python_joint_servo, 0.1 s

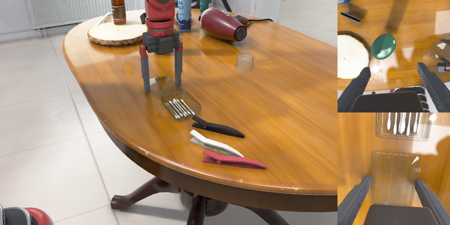R joints -55 22 30 -1 21 -25 81, 624 -112 15, 0 0 -100, -100 0 0, 75. L joints -45 33 26 4 -9 -37 -9, 683 107 297, 0 0 -100, 0 -100 0, 80. Torso joints 735. Camera 342 -860 422, 31 79 -53, 92 -38 -3
right.servo_j([-0.962, 0.388, 0.526, -0.023, 0.368, -0.429, 1.415])
right.gripper.move(0.075)
left.servo_j([-0.792, 0.583, 0.448, 0.062, -0.149, -0.641, -0.150])
left.gripper.move(0.080)
torso.move(0.735)

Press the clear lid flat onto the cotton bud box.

right.servo_j([-0.961, 0.388, 0.525, -0.023, 0.367, -0.429, 1.416])
right.gripper.move(0.062)
